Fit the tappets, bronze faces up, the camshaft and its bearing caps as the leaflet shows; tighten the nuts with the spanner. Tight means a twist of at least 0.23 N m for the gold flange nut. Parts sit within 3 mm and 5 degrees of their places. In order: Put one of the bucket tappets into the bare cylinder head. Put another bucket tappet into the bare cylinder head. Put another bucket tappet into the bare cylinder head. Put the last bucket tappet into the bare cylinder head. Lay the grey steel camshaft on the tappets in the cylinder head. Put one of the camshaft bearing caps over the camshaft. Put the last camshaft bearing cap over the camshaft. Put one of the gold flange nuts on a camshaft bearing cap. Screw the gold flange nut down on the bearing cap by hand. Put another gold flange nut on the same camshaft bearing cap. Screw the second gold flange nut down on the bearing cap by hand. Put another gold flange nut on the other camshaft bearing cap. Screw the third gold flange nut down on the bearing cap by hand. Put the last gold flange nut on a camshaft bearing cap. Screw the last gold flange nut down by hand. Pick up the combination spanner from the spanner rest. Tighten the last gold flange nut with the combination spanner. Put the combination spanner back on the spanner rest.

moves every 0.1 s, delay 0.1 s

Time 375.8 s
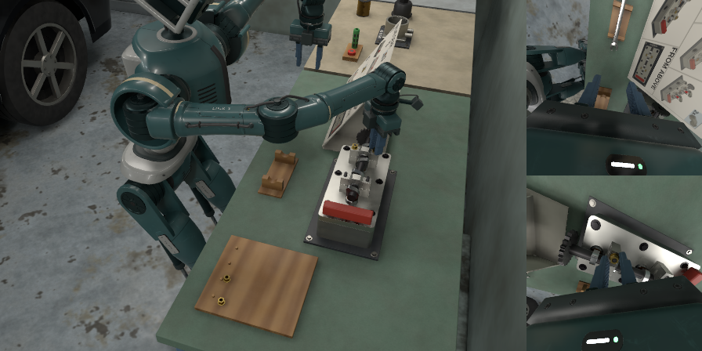C541 R574706520499600500552500415019e508657485 L532683591500600500595500468047e513637664

R500500500500438500500
R500499500500438500500
R500499500500438500500
R500500500500438500500
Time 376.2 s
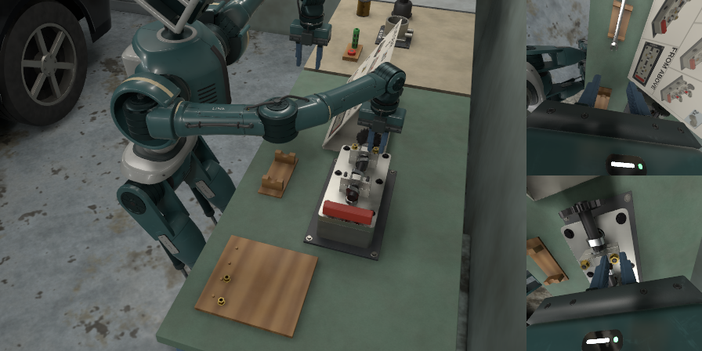C541 R574705520500600499600500498019e508657485 L532683591500600500595500468047e513637664

R500500500500438500500
R500500500500438500500
R500500500500438501500
R500500500500439501500
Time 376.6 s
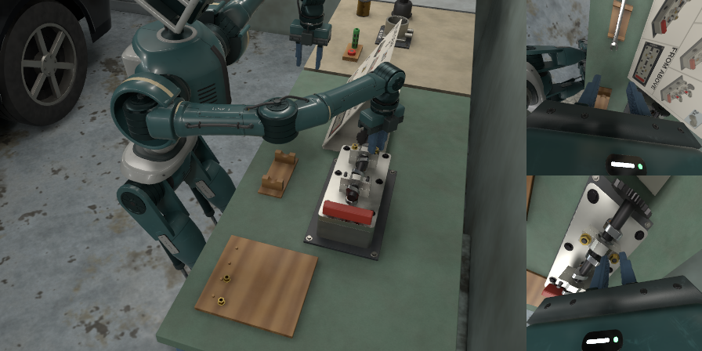C541 R574705520500600499564500577019e508657485 L532683591500600500595500468047e513637664

R500500500500445500500
R500500500500454500481
R500500500500473500500
R500500500500490500500
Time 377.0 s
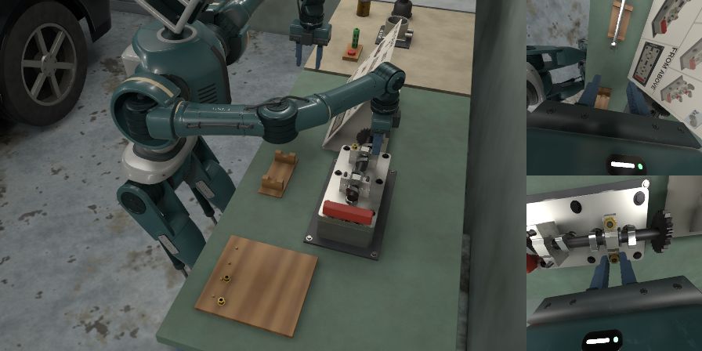C541 R574705520500600499508501600015e508657485 L532683591500600500595500468047e513637664

hold
R500500500500504500500
R500500500500525500500
R500500500500548500500
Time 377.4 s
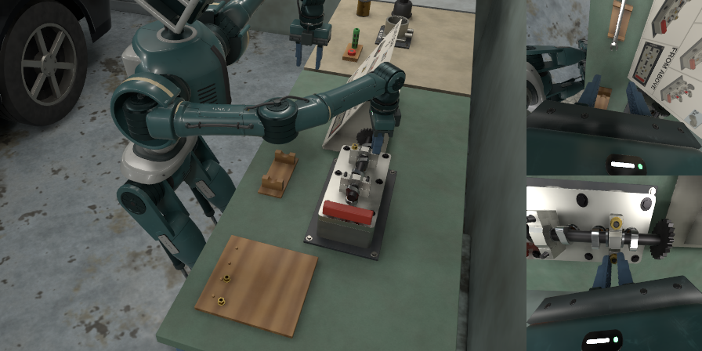C541 R574705520500600500510500600012e508657485 L532683591500600500595500468047e513637664

R500500500500560500500
R500500500500562500500
R500500500500562500500
R500500500500561500500
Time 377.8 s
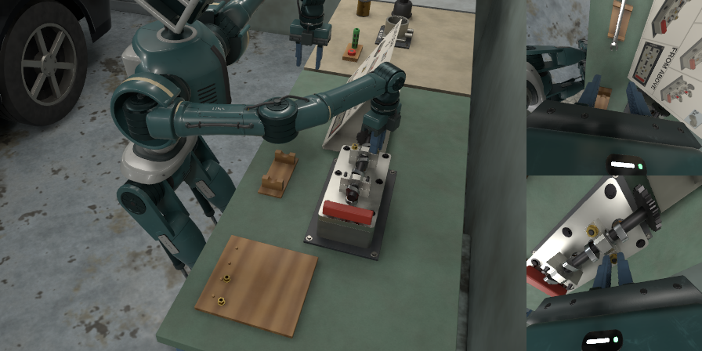C541 R574705520500600500581500559012e508657485 L532683591500600500595500468047e513637664

R500500500500562500500
R500500500500562500500
R500500500500562500500
R500500500500562500500
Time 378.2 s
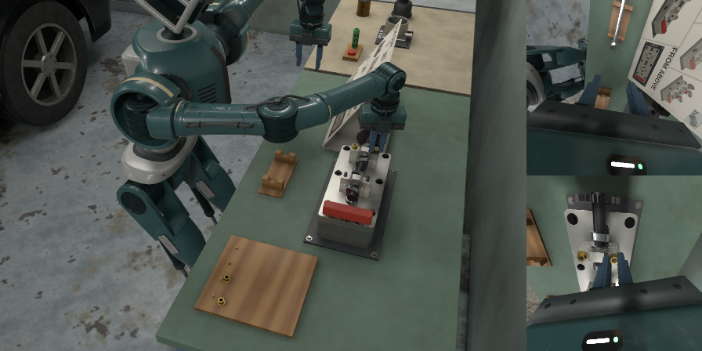C541 R575705520500600500597500475012e508657485 L532683591500600500595500468047e513637664

R500500500500562500500
R500500500500562500500e499502499
R500500500500563500500
R500500500499563500500
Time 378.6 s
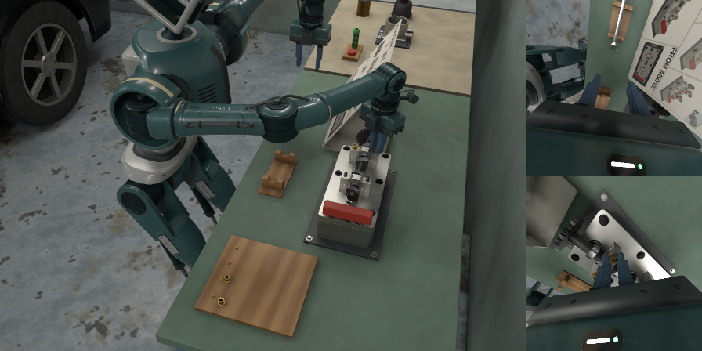C541 R575705520500600500541500409012e508657485 L532683591500600500595500468047e513637664

R500500500499562500500
R500500500500562500500
R500500500500562500500
R500500500500562500500
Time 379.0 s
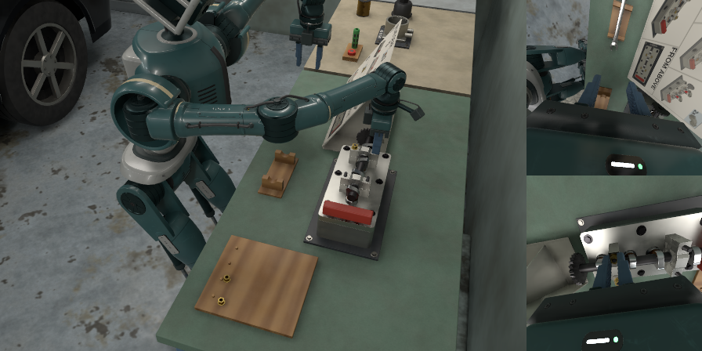C541 R575705520500600500454500411012e508657485 L532683591500600500595500468047e513637664

R500500500500562500500
R500500500500562500500
R500500500500562500500
R500500500500561500500
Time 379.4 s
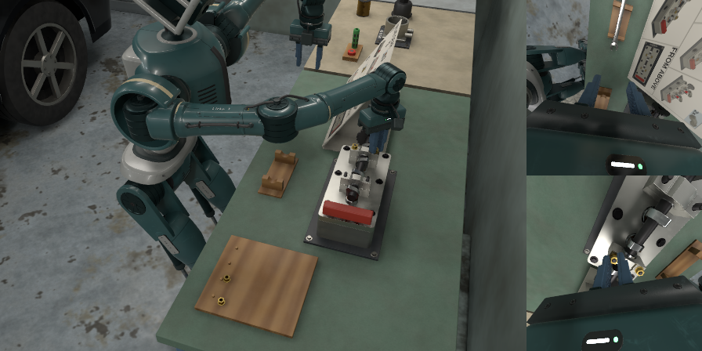C541 R575706520500600500402500480012e508657485 L532683591500600500595500468047e513637664

R500500500500556500500
R500500500500546500510
R500500500500528500507
hold
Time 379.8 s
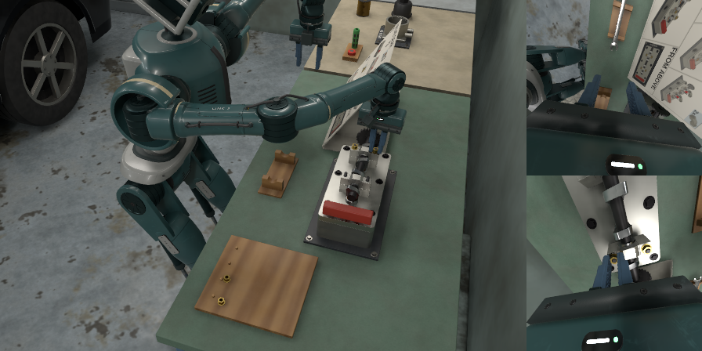C541 R575706520500600500414500550018e508656485 L532683591500600500595500468047e513637664

hold
hold
hold
R500500500500475500500
R500500500500450500500
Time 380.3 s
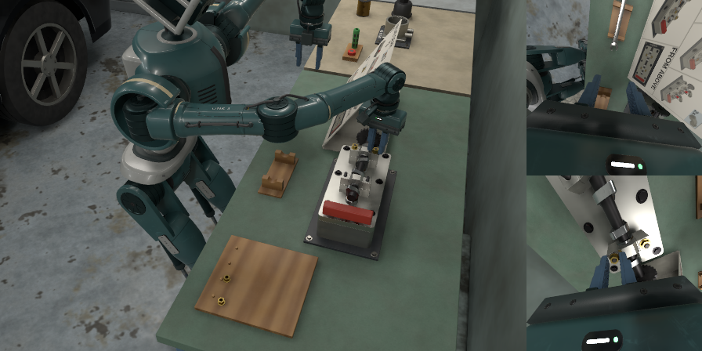C541 R575705520500600500410500543019e508656485 L532683591500600500595500468047e513637664

R500500500500439500500
R500500500500438500500
R500500500500438500500
R500500500500438500500
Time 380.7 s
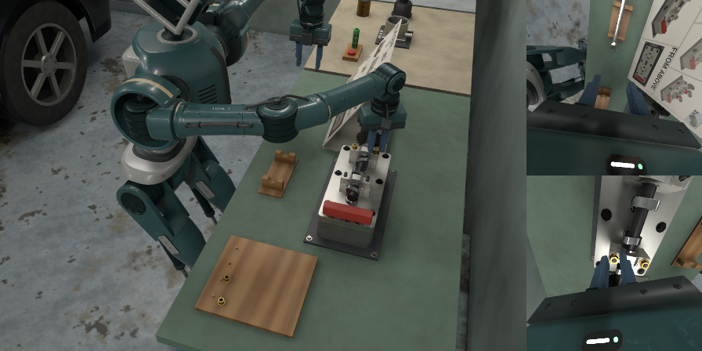C541 R575705520500600500410500457019e508657485 L532683591500600500595500468047e513637664

R500500501500438500500
R500500501500438500500
R500500500500438500500
R500500500500438500500
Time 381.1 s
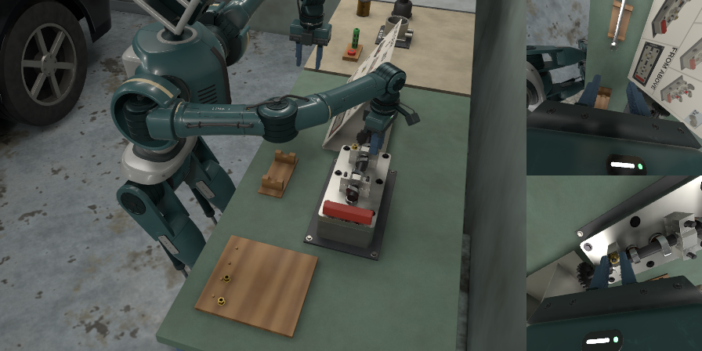C541 R574706520499600500466500406019e508657485 L532683591500600500595500468047e513637664

R500500500500438500500
R500500500500437500500
R500500500500438500500
R500500500501438500500
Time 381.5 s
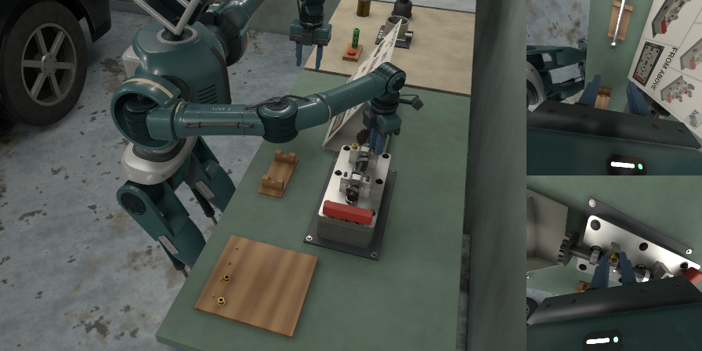C541 R574706520500600499552500415019e508657485 L532683591500600500595500468047e513637664

R500500500501438500500
R500499500500438500500
R501499500500438500500
R501499500500438500500
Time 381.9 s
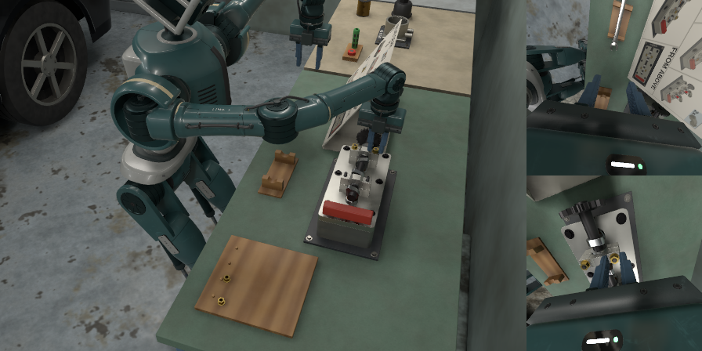C541 R574705520500600500599500487019e508657485 L532683591500600500595500468047e513637664

R500500500500438500500
R499500500500438500500
R500500500500438500500
R500500500500439500500
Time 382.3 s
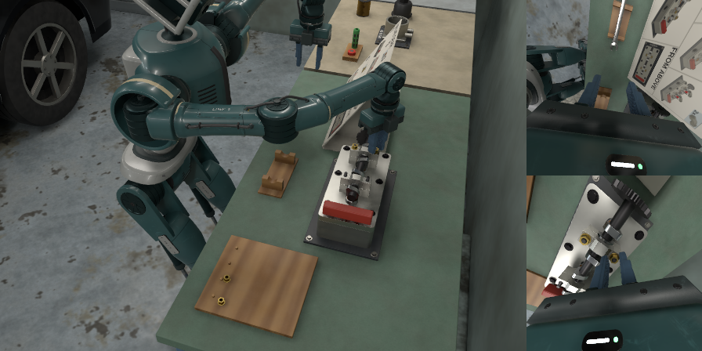C541 R574705520500600500572500569019e508657485 L532683591500600500595500468047e513637664

R500500500500445500500
R500500500500454500481
R500500500500472500500
hold
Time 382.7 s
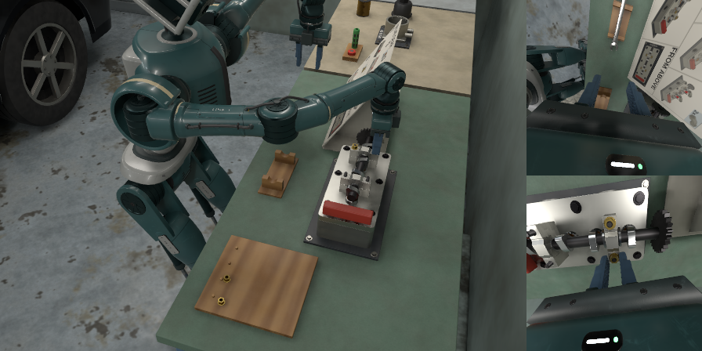C541 R575705520500600500505500600014e508657485 L532683591500600500595500468047e513637664

hold
hold
hold
R500500500500523500500
R500500500500546500500
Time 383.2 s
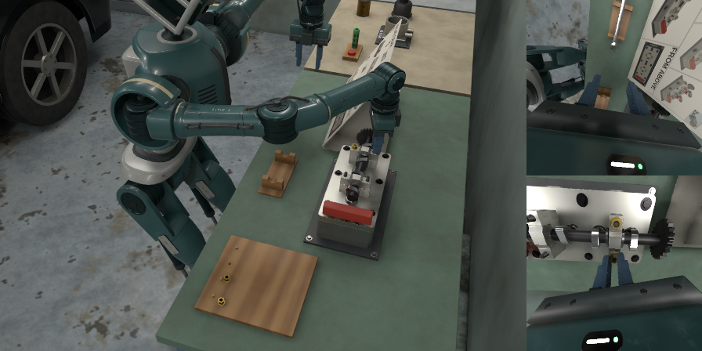C541 R575705520500600500507500600012e508657485 L532683591500600500595500468047e513637664

R500500500500557500500
R500500500500558500500
R500500500500558500500
R500500500500558500500
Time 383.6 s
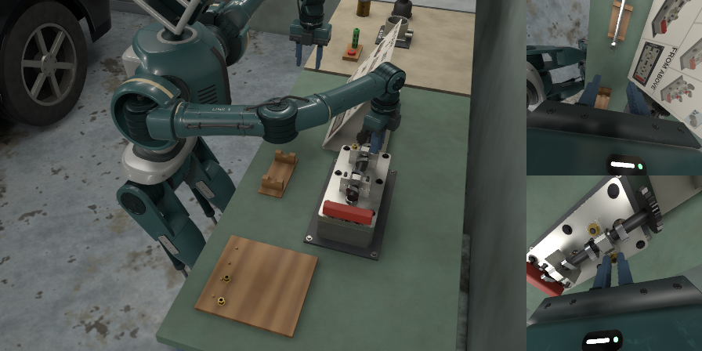C541 R575705520500600500577500564012e508657485 L532683591500600500595500468047e513637664

R500500500500558500500
R500500500500558500500
R500500500500558500500
R500500500500558500500
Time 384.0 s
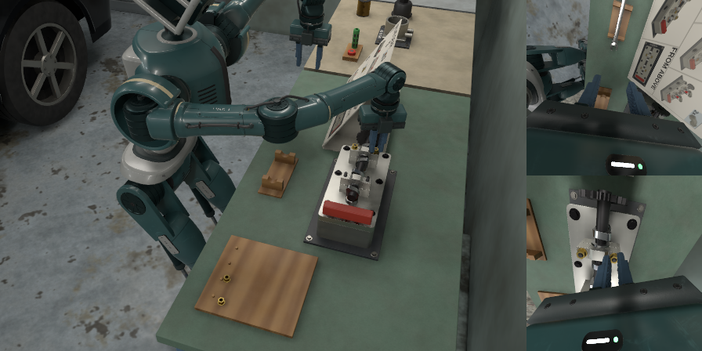C541 R575705520500600500599500486012e508657485 L532683591500600500595500468047e513637664

R500500500500558500500
R500500500500558500500
R500500500500558500500
R500500500500558500500
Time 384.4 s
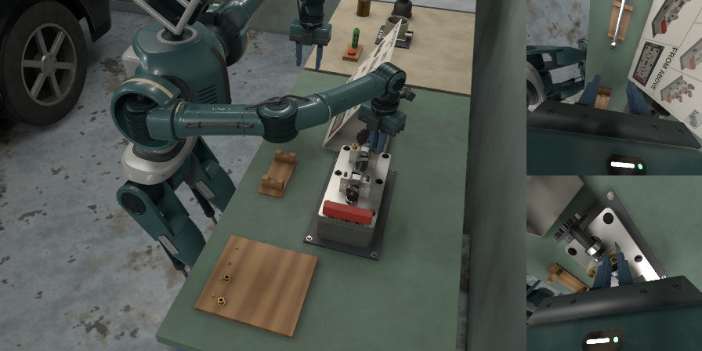C541 R575705520500600500547500412012e508657485 L532683591500600500595500468047e513637664

R500500500500558500500
R500500500500558500500
R500500500500558500500
R500500500500558500500e501503500
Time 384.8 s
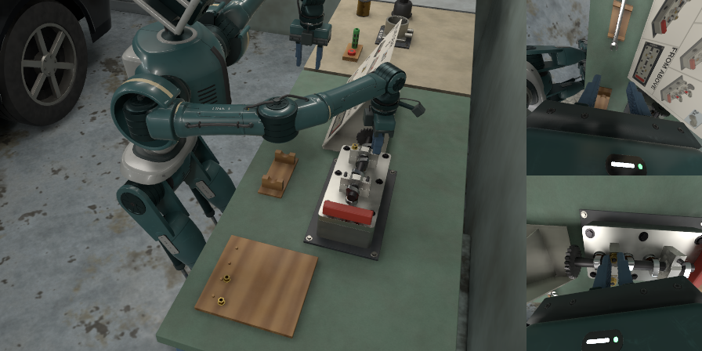C541 R575705520500600500476500403012e508657485 L532683591500600500595500468047e513637664

R500500500500558500500
R500500500500558500500
R500500500500558500500
R500500500500557500500
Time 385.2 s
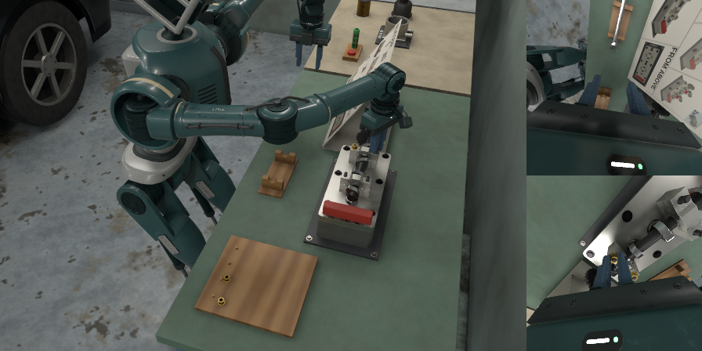C541 R575705520500600500412500452012e508657485 L532683591500600500595500468047e513637664

R500500500500549500500
R500500500500540500500
R500500500500531501500
R500500500500525501500
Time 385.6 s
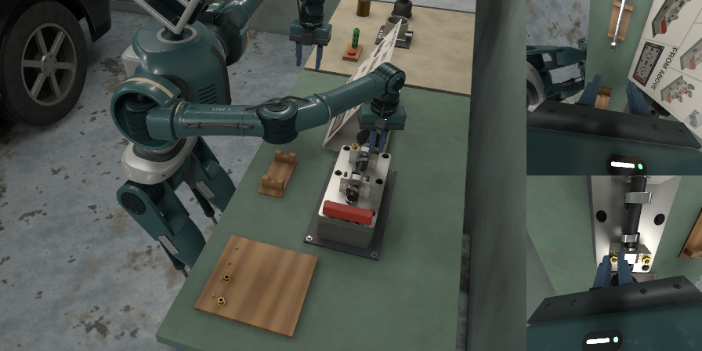C541 R575706520500600500401500517012e508657485 L532683591500600500595500468047e513637664

R500500500500521500500
R500500500500518500500
R500500500500517500500
R500500500500516500500
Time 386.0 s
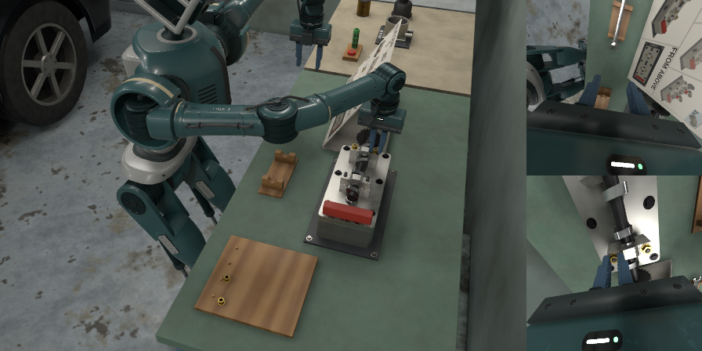C541 R575706520500600500410500544012e508657485 L532683591500600500595500468047e513637664

R500500500500497500500
hold
hold
hold
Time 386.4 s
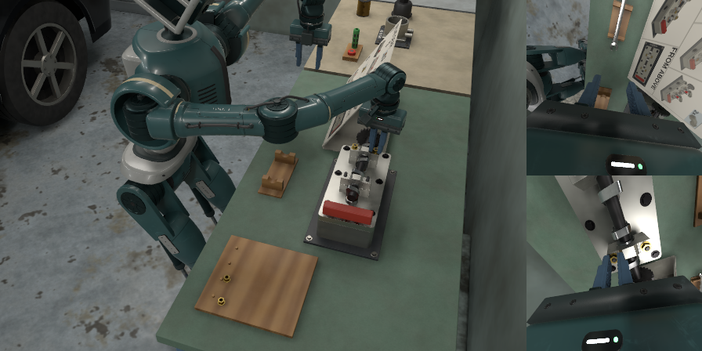C541 R575706520500600500411500545012e508657485 L532683591500600500595500468047e513637664

hold
R500500500500500500512
hold
hold
hold
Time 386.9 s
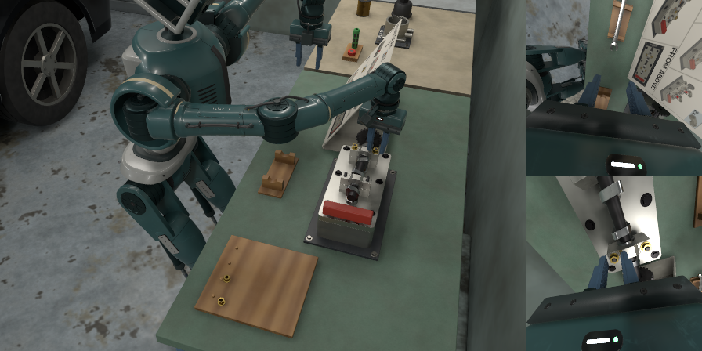C541 R575706520500600500411500545024e508657485 L532683591500600500595500468047e513637664

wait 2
R500492500
R497484497500498500504
R484483485500492500500
R469488469500485500500
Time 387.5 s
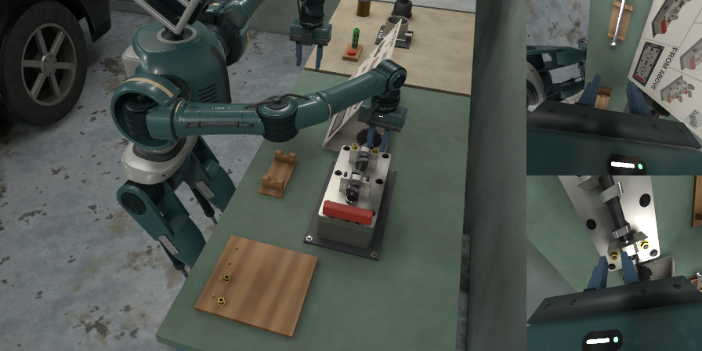C541 R572701518500600500409500541028e507655481 L532683592500600500595500468047e513637664

R458494457500480500500
R452498452500477501500
R449501451500475501500
R449502451500475501500
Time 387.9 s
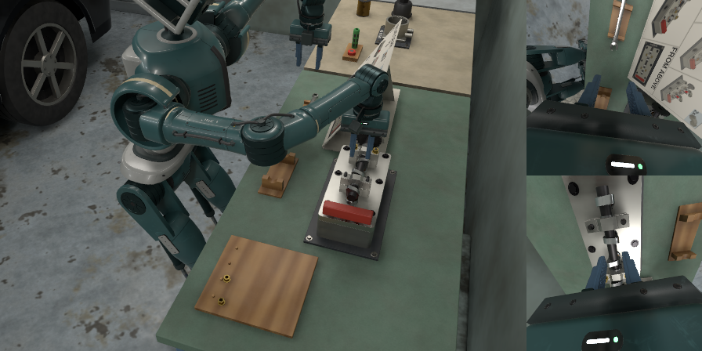C541 R556699501500600500401501515028e495655453 L532683591500600500595500468047e513637664

R449502450500475501500
R449503451500475501500
R449506451501475501500
R450510451500475501500
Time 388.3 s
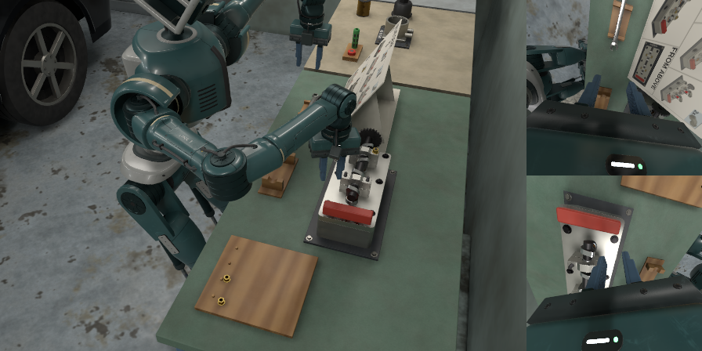C541 R536700481501600500402501479028e474658433 L532683591500600500595500468047e513637664

R451514452500476501500
R451519453500476501500
R452524453500477501500
R453526454500477501500
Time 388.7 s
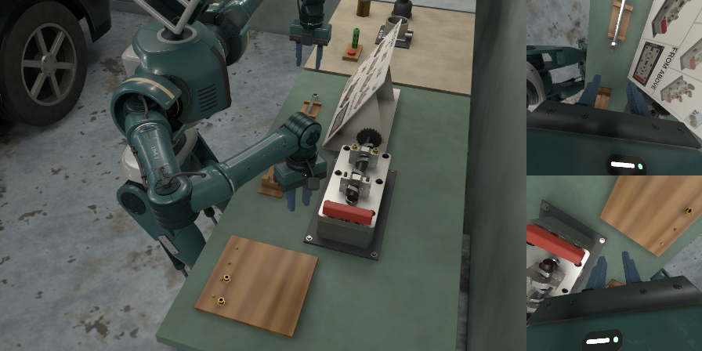C541 R516707461501600500415501447028e448663422 L532683591500600500595500468047e513637664

R454526455500477501500
R454527455500477500500
R454527455500477500500
R455526456500477500500
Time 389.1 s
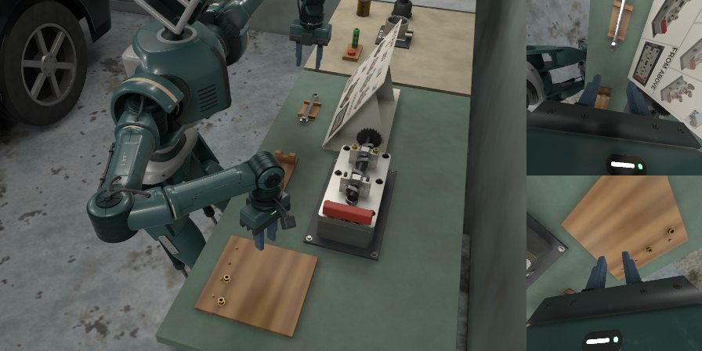C541 R496718442500600500437500423028e421665421 L532683591500600500595500468047e513637664

R458524458500479500500
R463522462499481500500
R473516473499486500500
R483510483500491500500
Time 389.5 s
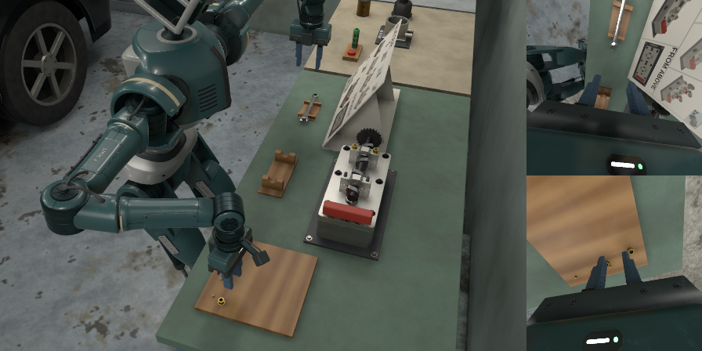C541 R480728425500600500461500408028e404663425 L532683591500600500595500468047e513637664

R492504492500495500500
hold
R500500500
hold
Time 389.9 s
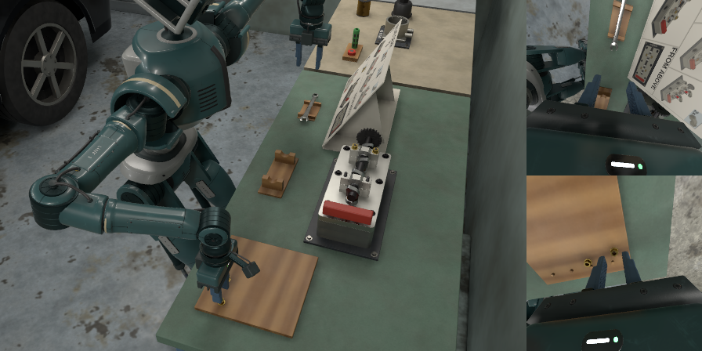C541 R477729422500600500467500406028e402662426 L532683591500600500595500468047e513637664

hold
R500505500500500500497
R500511500
R500514500500499500500
R499513500
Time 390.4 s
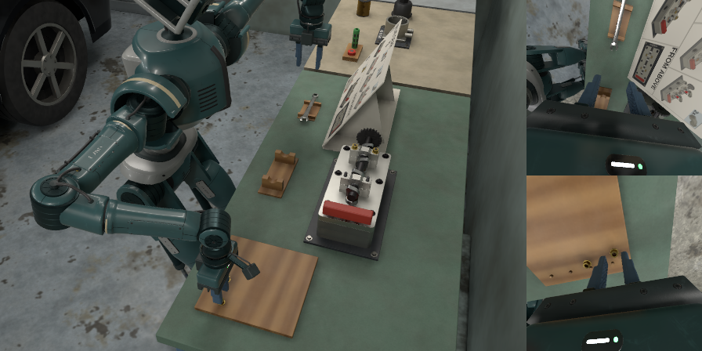C541 R477732422500600500467500406025e403662426 L532683591500600500595500468047e513637664

R499512500
R500509500
R501505500
R500502500
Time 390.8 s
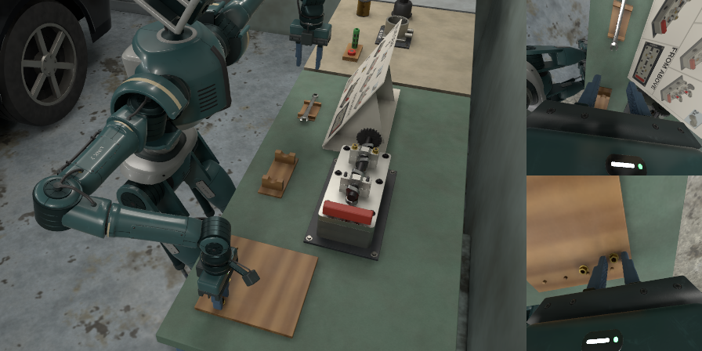C541 R477737422500600500468500405025e404663425 L532683591500600500595500468047e513637664

hold
hold
R500500500500500500475
hold
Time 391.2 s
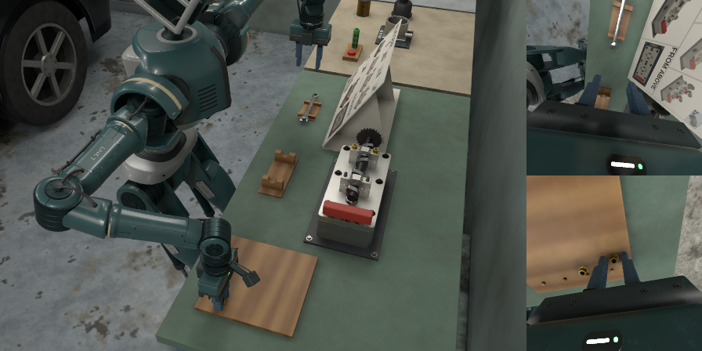C541 R477737422500600500468500405016e404663425 L532683591500600500595500468047e513637664

hold
hold
hold
hold
R500491500
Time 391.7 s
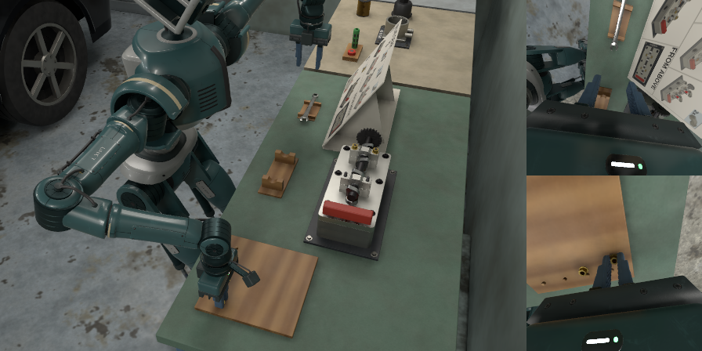C541 R477737422500600500468500405012e404663425 L532683591500600500595500468047e513637664

R501481501500498500500
R508470508500488500500
R517464517500476500500
R527467526500463500500
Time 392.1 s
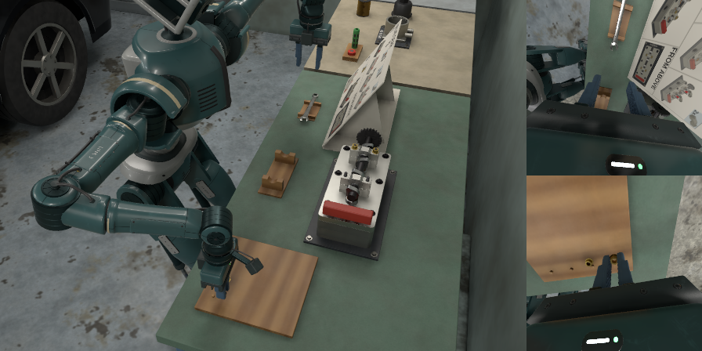C541 R480726425500600500484500401012e405662425 L532683591500600500595500468047e513637664

R534475532500453500500
R537480536500448500500
R537481536500447500500e547501491 Le500500500
R537481536500447500500
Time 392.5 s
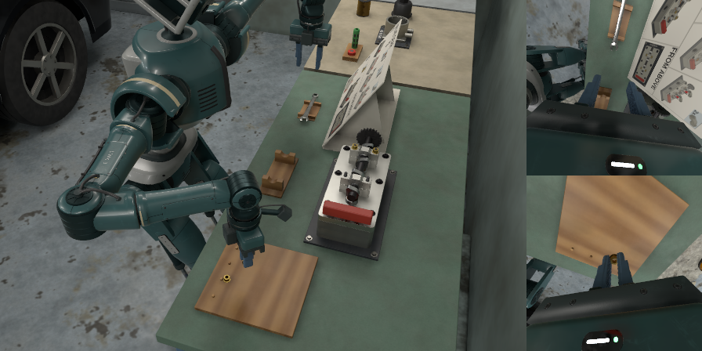C541 R496715441500600499561500421012e422665421 L532683591500600500595500468047e513637664

R538480536500448500500
R537481536501448500500
R537481536501447500500
R537482536500447499500e552493509
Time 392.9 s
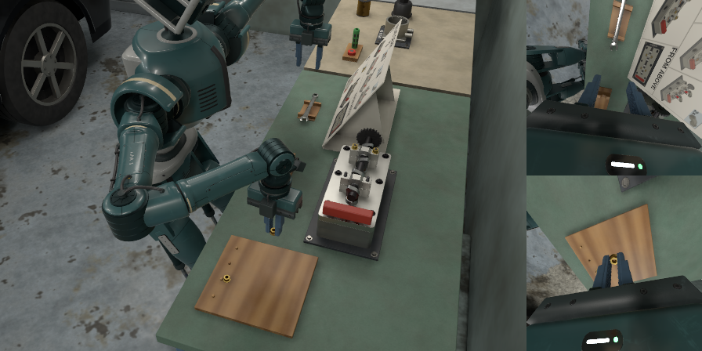C541 R510708455500600500597500476012e444663421 L532683591500600500595500468047e513637664

R537482536500447499500e551492512
R537484536500447500500e549492515
R538488536501447500500e550494520
R538492536500448500500e546495522
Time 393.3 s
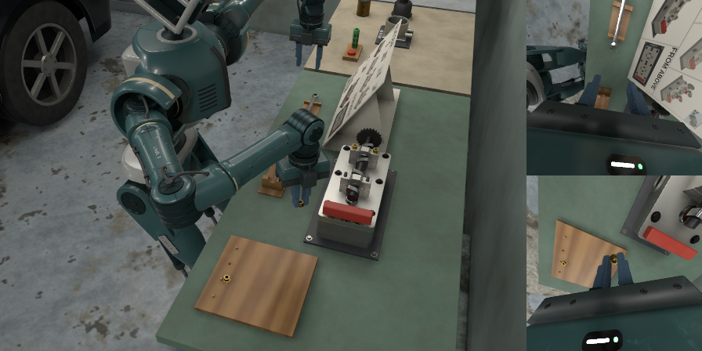C541 R526701470499600500587501550012e465660428 L532683591500600500595500468047e513637664

R538494537500448499500
R537498536500447499500
R537501536501447499500
R535502534501450499500
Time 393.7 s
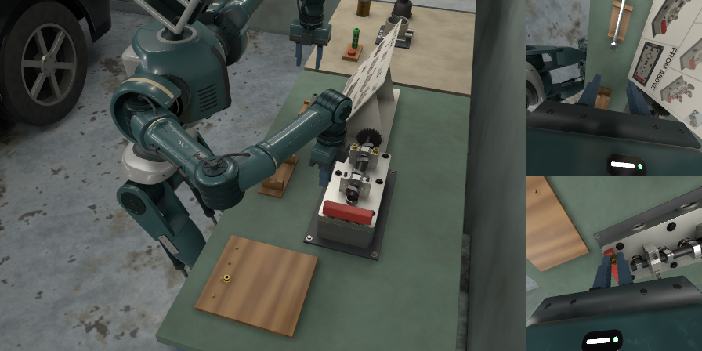C541 R541700485500600500529500596012e483659440 L532683591500600500595500468047e513637664

R531502531500455499500
R523501522500467499500
R515501514500479499500
R507500506500490499500
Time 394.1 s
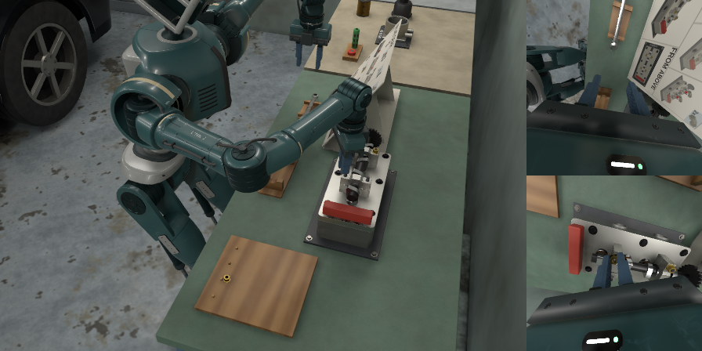C541 R551701496500600500479500598012e493659450 L532683591500600500595500468047e513637664

hold
R500500500
hold
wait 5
R500504499500500501500
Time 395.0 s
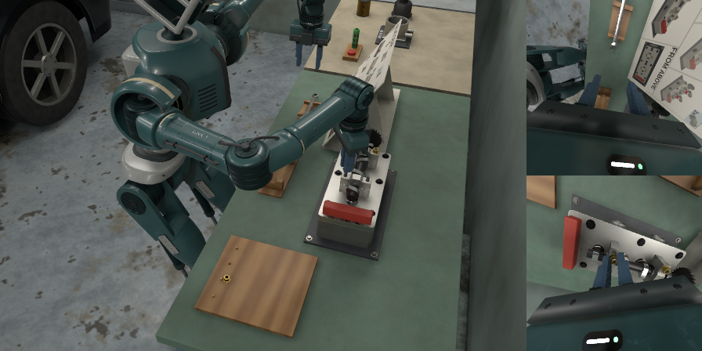C541 R552701496500600500477500597012e493659450 L532683591500600500595500468047e513637664

R500507499
R501508500
R501506500
R500505500
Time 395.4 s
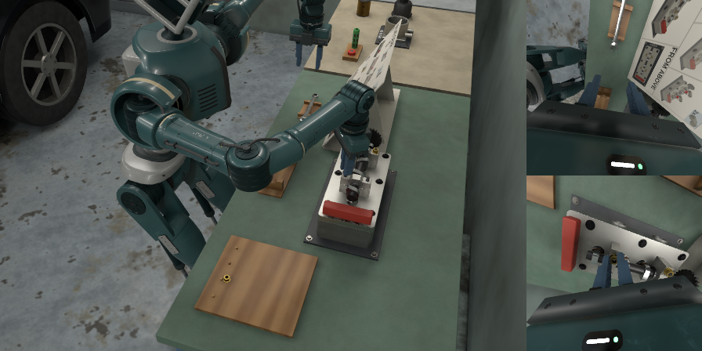C541 R552704496499600500477500597012e493661450 L532683591500600500595500468047e513637664

R499504500
R500503500
hold
hold
R500501500499525500500
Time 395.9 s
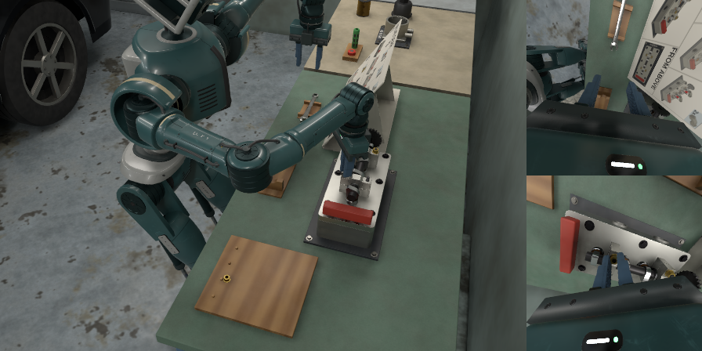C541 R552704496500600500477500597012e493661450 L532683591500600500595500468047e513637664

R500501500499549500500
R500501500500561500500
R500501500500562500500
R500501500500563500500
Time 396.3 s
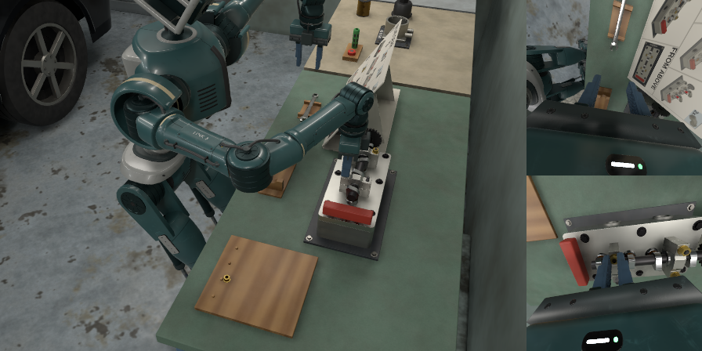C541 R552704496500600500542500591012e493661450 L532683591500600500595500468047e513637664

R500501500499562500500
R500501500499562500500e501496501
R500501499500562500500
R500501499500563500500
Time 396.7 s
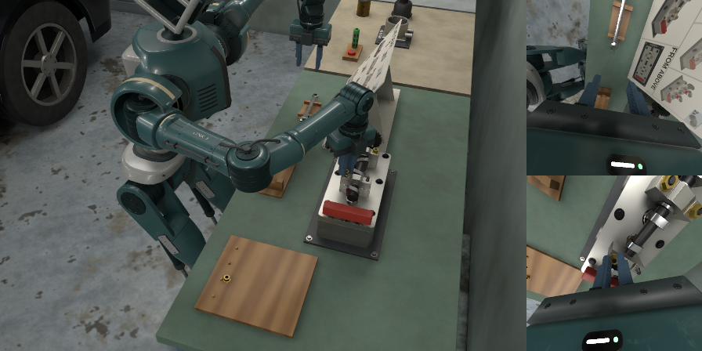C541 R552704496500600499597500524012e493660450 L532683591500600500595500468047e513636664

R500501499500563500500
R500501499499562501500
R500501499499562501500
R500501499499562500500
